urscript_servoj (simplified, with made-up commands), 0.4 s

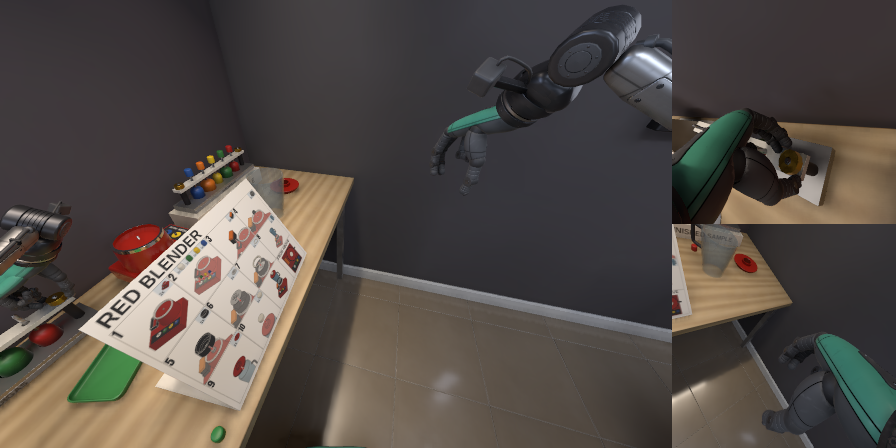R joints 86 61 -57 110 77 -84 31, 497 -218 367, -1 1 -100, 97 26 -1, 63, tips 15 7 125, 24 85 125, 6 85 125, -10 40 66, -22 39 59. L joints 28 60 -13 71 24 -102 100, 406 653 110, 1 0 -100, 43 -90 1, 37, tips 15 -21 124, 23 -73 126, 6 -73 125, -10 -40 66, -21 -39 59. Torso joints 319. Base. Head 0 36. Camera 112 0 567, 78 0 -63, 0 -100 0
right: servoj([1.5003, 1.0703, -1.0031, 1.9260, 1.3415, -1.4730, 0.5472])
right: rq_move(88)
right: set_thumb([0.015, 0.007, 0.125])
right: set_index([0.024, 0.085, 0.125])
right: set_middle([0.006, 0.085, 0.125])
right: set_ring([-0.010, 0.040, 0.066])
right: set_little([-0.022, 0.039, 0.059])
left: servoj([0.4944, 1.0470, -0.2329, 1.2393, 0.4108, -1.7842, 1.7497])
left: rq_move(157)
left: set_thumb([0.015, -0.021, 0.124])
left: set_index([0.023, -0.073, 0.126])
left: set_middle([0.006, -0.073, 0.125])
left: set_ring([-0.010, -0.040, 0.066])
left: set_little([-0.021, -0.039, 0.059])
set_torso([0.319])
set_base([0.000, 0.000, 0.0000])
set_head([0.0001, 0.6289])

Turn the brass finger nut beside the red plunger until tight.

right: set_little([-0.021, 0.039, 0.059])
left: rq_move(210)
left: set_thumb([0.015, -0.034, 0.123])
left: set_index([0.023, -0.063, 0.125])
left: set_middle([0.006, -0.062, 0.124])
set_base([0.000, 0.000, 0.0002])
set_head([-0.0026, 0.6261])
